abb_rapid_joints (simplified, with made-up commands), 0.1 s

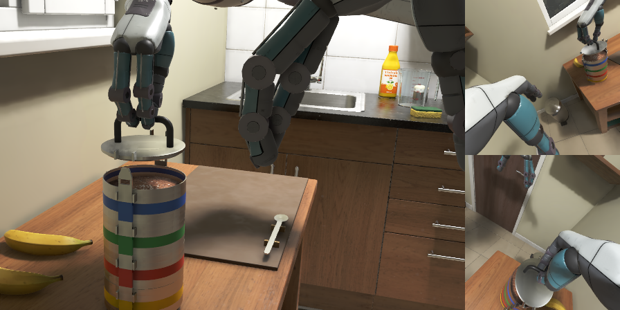R joints 130 21 -95 85 113 -56 -22, 754 146 301, -2 0 -100, 15 99 -1, 4, tips 21 46 153, 28 69 154, 6 71 154. L joints 109 106 -59 130 88 -69 28, 502 499 364, 0 0 -100, -100 0 0, 119, tips 22 14 152, 30 -130 154, 6 -130 154. Torso joints 393. Base. Camera 564 862 447, 9 -96 -26, -99 -10 5
T_ROB_R: MoveAbsJ [130.4,21.1,-94.7,84.9,113.5,-55.7,-22.1], v10, fine, tool0;
T_ROB_R: g_MoveTo 4.0;
T_ROB_R: Set_thumb [20.7,45.6,152.7];
T_ROB_R: Set_index [28.1,69.3,154.5];
T_ROB_R: Set_middle [5.5,70.7,154.0];
T_ROB_L: MoveAbsJ [108.5,105.7,-59.5,129.7,88.2,-69.3,27.8], v10, fine, tool0;
T_ROB_L: g_MoveTo 119.0;
T_ROB_L: Set_thumb [21.6,13.5,151.9];
T_ROB_L: Set_index [29.9,-129.6,153.6];
T_ROB_L: Set_middle [5.8,-130.2,154.5];
Set_torso [392.7];
Set_base [0.0,0.0,0.0];

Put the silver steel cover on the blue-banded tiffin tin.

T_ROB_R: MoveAbsJ [129.7,21.0,-94.2,84.7,113.8,-55.8,-23.1], v40, fine, tool0;
T_ROB_R: g_MoveTo 0.0;
T_ROB_R: Set_thumb [23.7,71.6,142.7];
T_ROB_R: Set_index [29.1,49.3,146.5];
T_ROB_R: Set_middle [6.2,62.0,150.1];
T_ROB_L: MoveAbsJ [108.6,105.8,-59.5,129.7,88.2,-69.2,27.8], v10, fine, tool0;
